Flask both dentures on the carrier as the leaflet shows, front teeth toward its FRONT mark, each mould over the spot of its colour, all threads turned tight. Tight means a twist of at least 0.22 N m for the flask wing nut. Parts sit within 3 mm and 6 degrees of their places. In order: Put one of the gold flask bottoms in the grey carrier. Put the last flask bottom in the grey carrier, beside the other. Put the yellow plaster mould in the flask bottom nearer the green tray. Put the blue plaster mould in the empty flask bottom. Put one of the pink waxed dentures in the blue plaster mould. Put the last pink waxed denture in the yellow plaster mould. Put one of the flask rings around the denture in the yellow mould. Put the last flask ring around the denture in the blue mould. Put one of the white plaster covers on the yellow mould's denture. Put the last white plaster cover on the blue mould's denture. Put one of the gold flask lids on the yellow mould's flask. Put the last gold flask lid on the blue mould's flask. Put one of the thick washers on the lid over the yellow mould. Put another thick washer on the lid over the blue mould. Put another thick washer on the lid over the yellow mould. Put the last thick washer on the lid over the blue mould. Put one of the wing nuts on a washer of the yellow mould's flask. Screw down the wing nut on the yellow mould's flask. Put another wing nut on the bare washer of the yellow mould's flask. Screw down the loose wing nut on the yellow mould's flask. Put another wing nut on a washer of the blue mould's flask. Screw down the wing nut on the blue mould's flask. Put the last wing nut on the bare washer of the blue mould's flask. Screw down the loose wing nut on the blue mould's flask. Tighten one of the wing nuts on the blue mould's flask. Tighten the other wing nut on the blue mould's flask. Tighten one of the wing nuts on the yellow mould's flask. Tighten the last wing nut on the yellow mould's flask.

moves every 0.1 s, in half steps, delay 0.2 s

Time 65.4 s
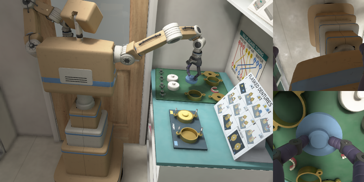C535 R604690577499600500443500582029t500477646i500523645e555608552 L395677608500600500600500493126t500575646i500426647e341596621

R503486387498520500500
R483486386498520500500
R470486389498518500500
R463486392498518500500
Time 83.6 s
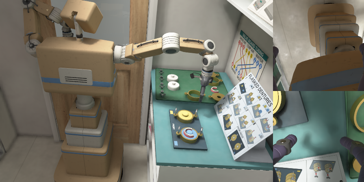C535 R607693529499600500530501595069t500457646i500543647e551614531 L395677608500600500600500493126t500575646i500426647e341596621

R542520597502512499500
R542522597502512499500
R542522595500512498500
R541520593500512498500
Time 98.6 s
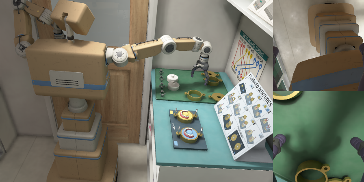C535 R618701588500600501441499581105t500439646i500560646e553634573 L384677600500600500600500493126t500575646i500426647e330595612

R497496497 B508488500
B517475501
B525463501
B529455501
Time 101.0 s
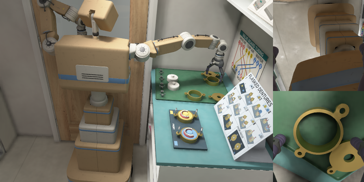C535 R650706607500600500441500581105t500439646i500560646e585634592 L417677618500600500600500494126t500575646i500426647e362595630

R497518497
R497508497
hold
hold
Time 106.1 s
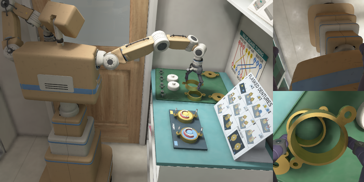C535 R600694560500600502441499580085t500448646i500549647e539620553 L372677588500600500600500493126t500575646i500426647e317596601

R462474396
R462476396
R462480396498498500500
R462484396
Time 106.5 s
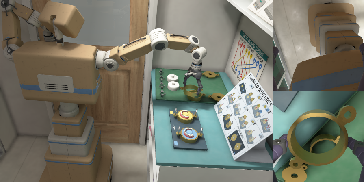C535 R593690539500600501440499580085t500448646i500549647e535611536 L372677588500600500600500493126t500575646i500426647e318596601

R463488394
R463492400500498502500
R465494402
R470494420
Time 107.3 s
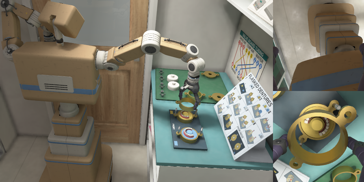C535 R581688503500600501438499579085t500448646i500549647e524606513 L372677588500600500600500493126t500575646i500426647e318596601

R498494500
R498498500
R498514500
R498532500498498500500
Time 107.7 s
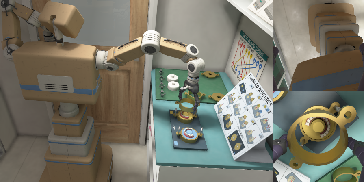C535 R581688502500600500438500579085t500448646i500549647e524606513 L372677588500600500600500493126t500575646i500426647e318596601

R498538500
R498532500
R496528499
R496526499
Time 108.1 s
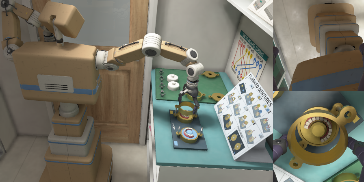C535 R581695503500600499438500578085t500448646i500549647e525609511 L372677588500600500600500493126t500575646i500426647e318596601

R499524498500500498500
R499522498
R496512499
hold
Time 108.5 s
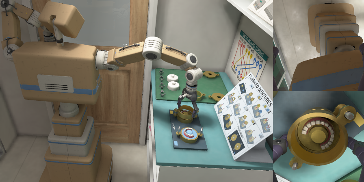C535 R581702502500600500438500578085t500448646i500549647e526612509 L372677588500600500600500493126t500575646i500426647e318596601

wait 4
R498498500t500511500i500483499
Rt500499500i500500501
Rt500498500i500502500
Rt500496500i500504500
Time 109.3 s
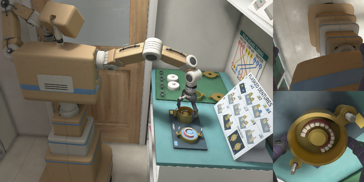C535 R581703503500600500438500578088t500446646i500551647e526613509 L372677588500600500600500493126t500575646i500426647e318596601

R499498498t500492500i500508500
Ri500509500
Rt500497500i500506500
Ri500502499
hold
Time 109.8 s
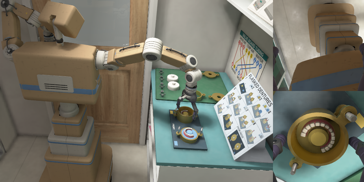C535 R581703502500600500438500578103t500438646i500559647e526613509 L372677588500600500600500493126t500575646i500426647e318596601

hold
R498482500t500499500i500501500
R498454500
R506436516500498500500
R519436546502494500500
R532452576502492500500
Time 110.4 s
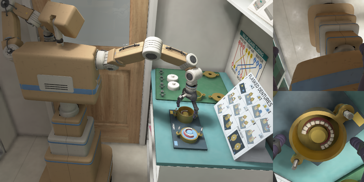C535 R581699503500600499438501578104t500439646i500560647e525611510 L372677588500600500600500493126t500575646i500426647e318596601

R543476593500490500500
R547496602500488500500
R547506602500488500500
R547512600502490500500
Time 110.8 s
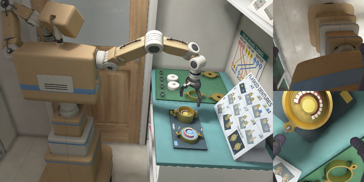C535 R588690517500600499434501575105t500438646i500560647e529608521 L372677588500600500600500493126t500575646i500426647e318596601

R545520600502490499500
R544528598502488499500
R542532595502488499500
R537532582502490499500
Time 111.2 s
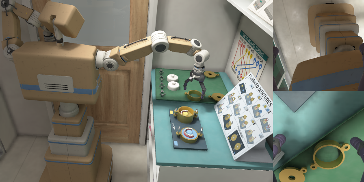C535 R598693539499600499428500569105t500438646i500560647e537616538 L372677589500600500600500493126t500575646i500426647e318596601

R530524563502492499500
R519514540
R508504518
hold
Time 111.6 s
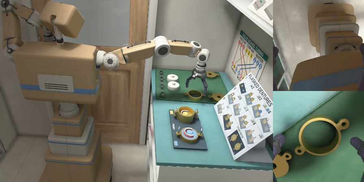C535 R606700556499600499423500564105t500438646i500560647e542628552 L372677589500600500600500493126t500575646i500426647e318595601

hold
R497496497500500498500
R497496497
hold
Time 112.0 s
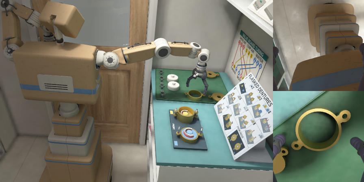C535 R607701559499600500423500563105t500438646i500560647e542631554 L372677588500600500600500493126t500575646i500426647e318596601

R496506499
R498524500500498498500
R498536500
R496540499
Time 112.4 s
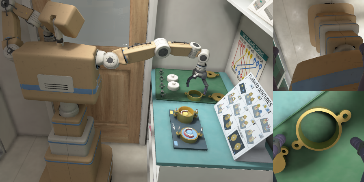C535 R607702559500600500423500563105t500438646i500560647e542631554 L372677588500600500600500493126t500575646i500426647e318595601

R495534497
R497524497
R497512497
hold
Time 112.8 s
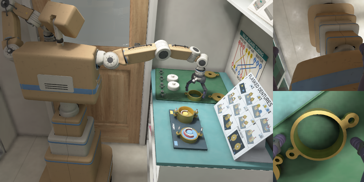C535 R607711559500600500422500563105t500438646i500560647e543634553 L372677588500600500600500493126t500575646i500426647e318596601

R496498499
hold
Rt500513500i500488500
hold
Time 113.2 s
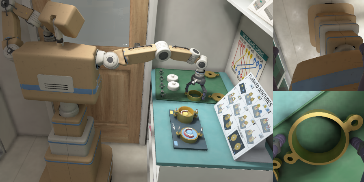C535 R607712559501600500422500563105t500438646i500560647e543635553 L372677588500600500600500493126t500575646i500426647e318596601

Rt500507500i500499500
Rt500502500i500493501
Rt500510500i500480500
Rt500519500i500468498
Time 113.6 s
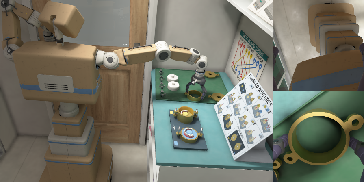C535 R608712559501600500422500563090t500447647i500554647e543635553 L372677588500600500600500493126t500575646i500426647e318596601

R497490497t500519499
R497484497t500523498i500468496
R497474497
R494466499
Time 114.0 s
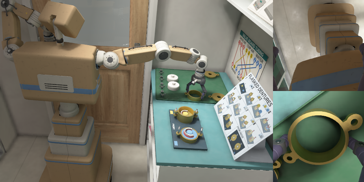C535 R608712559500600500422500563085t500448647i500550647e543635553 L372677588500600500600500493126t500575646i500426647e318596601

R494458499
R494458499
R497466497
R495482497
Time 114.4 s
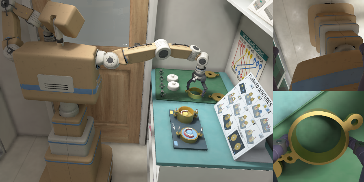C535 R607705559501600500422501563085t500449647i500551647e542631553 L372677588500600500600500493126t500575646i500426647e317596601

hold
hold
R489484477
R483472452500498500500
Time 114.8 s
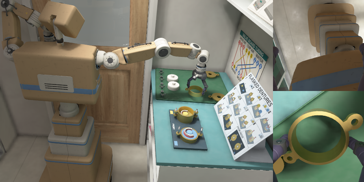C535 R607703559501600500422500563085t500449647i500551647e542631553 L372677588500600500600500493126t500575646i500426647e318596601

R474458430
R469454416
R468450405
R467452403
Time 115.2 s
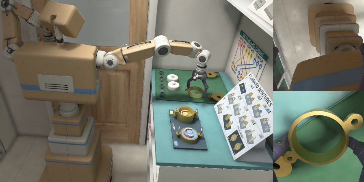C535 R605698549501600500422500562085t500449646i500551647e541625548 L372677588500600500600500493126t500575646i500426647e317596601

R467460403498498501500
R465466401
R466476399
R466484397
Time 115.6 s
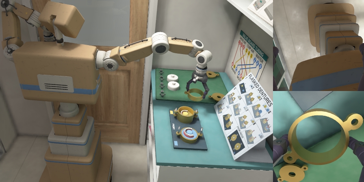C535 R598690529501600500421500561085t500449646i500551647e537616535 L372677588500600500600500493126t500575646i500426647e318596601

R467490395
R468492397
R468494397
R468494397500498500500
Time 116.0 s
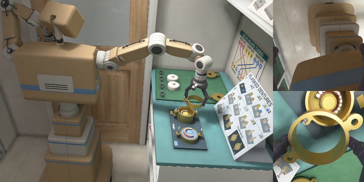C535 R592688507500600500421500561085t500449646i500551647e532612523 L372677588500600500600500493126t500575646i500426647e318596601

R468494397
R468494399
R468494399
R470496406
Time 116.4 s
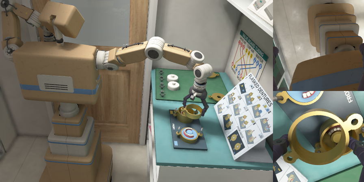C535 R586688486500600501420499560085t500449646i500551647e530614514 L372677588500600500600500493126t500575646i500426647e318596601

R476496424
R483496446498498501500
R489494470
R494494490498500500500
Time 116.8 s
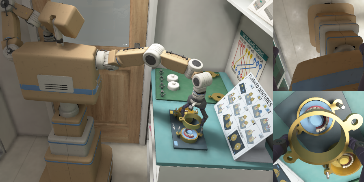C535 R581688468500600501420499560085t500449646i500551647e528619507 L372677588500600500600500493126t500575646i500426647e318596601

hold
hold
hold
hold
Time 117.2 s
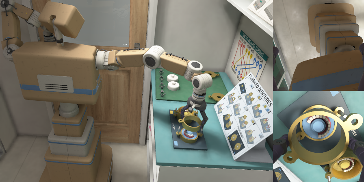C535 R580688465500600500420500560085t500449646i500551647e528621505 L372677588500600500600500493126t500575646i500426647e318596601

R498496501
hold
R498496501
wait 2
R498516501
R500534502
R500540502
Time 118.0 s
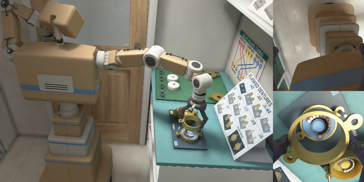C535 R580688466500600500420500560085t500449646i500551647e529621505 L372677588500600500600500493126t500575646i500426647e318596601

R498532501
R496528501
R496524499
R498526500
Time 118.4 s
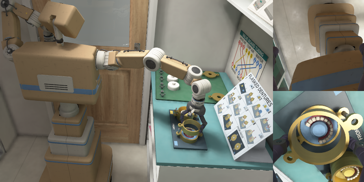C535 R581696466500600500420500560085t500449646i500551647e529624504 L372677588500600500600500493126t500575646i500426647e318596601

R498524501
R498512501
hold
hold
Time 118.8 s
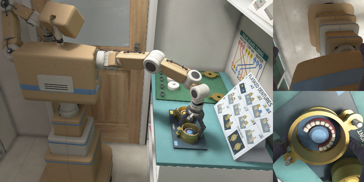C535 R581703466500600500420500560085t500449646i500551647e529626503 L372677588500600500600500493126t500575646i500426647e318596601

R498498501500500500500
hold
hold
R498500500t500517499i500476498
Rt500506500i500492500
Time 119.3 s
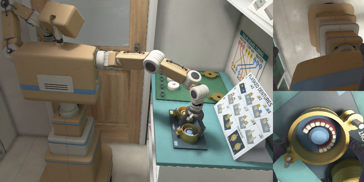C535 R581703466500600500420500560085t500449646i500551647e529626503 L372677588500600500600500493126t500575646i500426647e318596601

Rt500499500i500501500
Rt500496500i500503500
R496498501t500495500i500504500
Rt500491500i500508500
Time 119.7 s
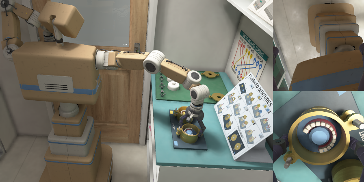C535 R581703466500600500420500560089t500448646i500553647e529627503 L372677588500600500600500493126t500575646i500426647e318596601

Rt500494500i500505500
hold
hold
hold
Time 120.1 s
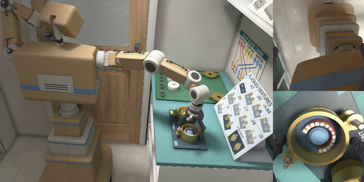C535 R581704466500600500420500560103t500440646i500559647e529626503 L372677588500600500600500493126t500575646i500426647e318596601

R498492500t500509500i500496500
R498470500t500513500i500490500
R497446505i500490500
R496434534t500504500i500489500
R494440566t500491500i500489500
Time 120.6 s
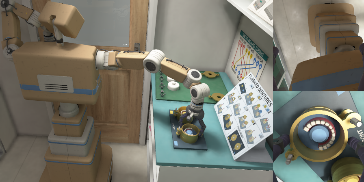C535 R581700466500600500420500560088t500448646i500554647e529626503 L372677588500600500600500493126t500575646i500426647e318596601

R494462591i500489500
R494484608502498500500i500489499
R492496614i500488499
R493498612502498500500i500488500
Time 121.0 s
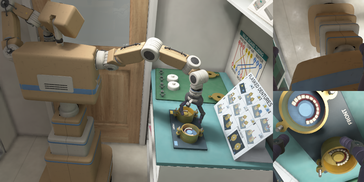C535 R580690480500600499420501560081t500443647i500541647e526613508 L372677588500600500600500493126t500575646i500426647e318596601

R493498610t500509500i500498500
R494498614502498500500t500518499i500490498
R493498610t500516500i500495500
R495498612502498500500t500513499i500496500
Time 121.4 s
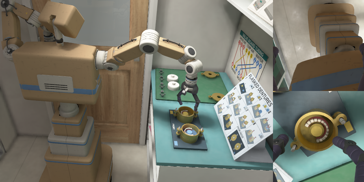C535 R579690504500600499419501559068t500446647i500531647e522605512 L372677588500600500600500493126t500575646i500426647e318596601

R493498612t500512500
R493500612t500512500
R494502608502498500500t500508500
R495506610t500506498i500488497
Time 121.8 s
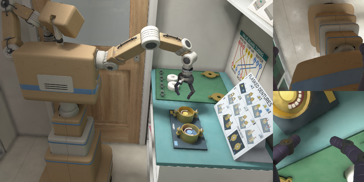C535 R578691531500600499419501558042t500467646i500526646e523602519 L372677588500600500600500493126t500575646i500426647e318596601

R494508608502498500500t500504500i500500501
R493510612t500507499i500492498
R495510612t500501501i500506501
R496510608502498500500i500504501
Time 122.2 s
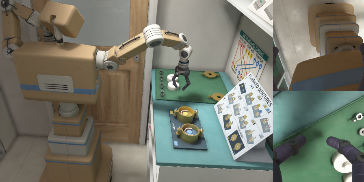C535 R577692552500600499418501557032t500473645i500522646e527603527 L372677588500600500600500493126t500575646i500426647e318595601

R494510606
R493508601502498499500
R496506583
R495504561
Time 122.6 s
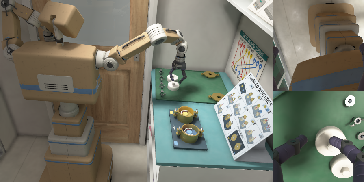C535 R576695575500600499417500556035t500474646i500525647e532606541 L372677588500600500600500493126t500575646i500426647e318595601

R497500530
R498498510
hold
hold
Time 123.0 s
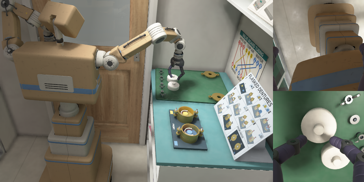C535 R576697586500600499417501556035t500474646i500526647e533609551 L372677588500600500600500493126t500575646i500426647e318595601

hold
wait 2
R497496495
hold
hold
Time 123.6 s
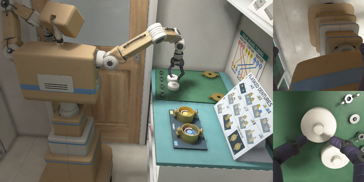C535 R576697586500600500417500556035t500474646i500526647e533609550 L372677588500600500600500493126t500575646i500426647e318595601

hold
R497514497
R496532499
R496542499
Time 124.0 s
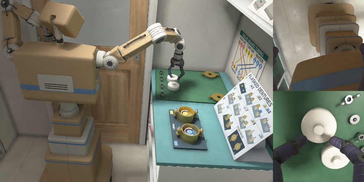C535 R576697586500600500417500556035t500474646i500526647e533609550 L372677588500600500600500493126t500575646i500426647e318595601

R499538498
R497530497
R497518497
R496508499502500500500
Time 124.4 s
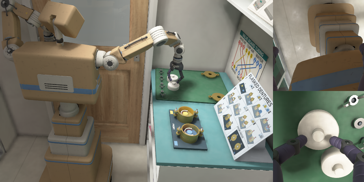C535 R576705586500600500417500556035t500474646i500526647e536613550 L372677588500600500600500493126t500575646i500426647e318595601

R499500498
hold
Rt500506500i500494500
Rt500512500i500488500
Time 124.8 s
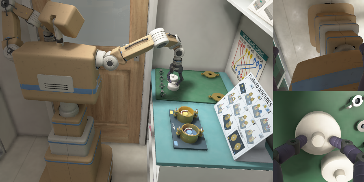C535 R576708586500600500417500556035t500474646i500526647e537615549 L372677588500600500600500493126t500575646i500426647e318595601

Rt500512500i500488500
Rt500503499i500494498
Rt500506497i500489495
Rt500511495i500482492
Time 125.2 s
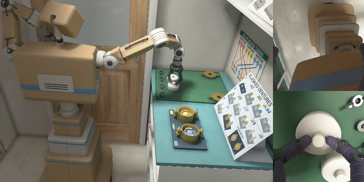C535 R576707586500600500417500556019t500482647i500518647e537615549 L372677588500600500600500493126t500575646i500426647e318595601

R498494500t500512495
R496486499t500513495i500482493
R497476497
R497464497
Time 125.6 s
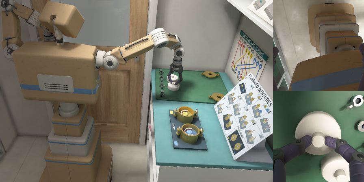C535 R576708586500600500417500556017t500483645i500516646e537615549 L372677588500600500600500493126t500575646i500426647e318595601

R499456498
R499454498
R499456498
R497472497
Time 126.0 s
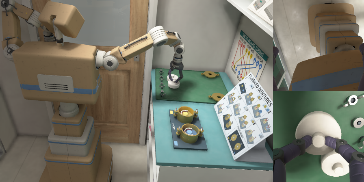C535 R576702586500600500417500556016t500483645i500516646e535612549 L372677588500600500600500493126t500575646i500426647e318595601

R496488499
hold
hold
R499490473
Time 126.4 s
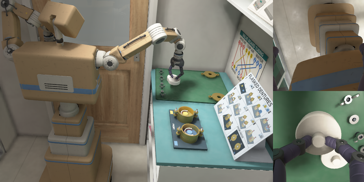C535 R575696586500600500417500556016t500483645i500516646e533609550 L372677588500600500600500493126t500575646i500426647e318595601

R501484447
R503480422
R502476408e486480449
R502474400
